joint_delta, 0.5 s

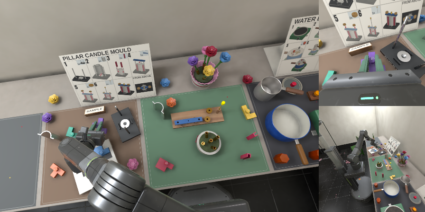R joints -54 65 58 113 -53 107, 579 472 869, 79 -17 -59, -21 -98 0, 17. Torso joints 478. Base. Camera 276 182 1775, 36 -1 -93, -14 -99 -4

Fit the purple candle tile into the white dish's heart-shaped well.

R504422622429677442483 B500500500
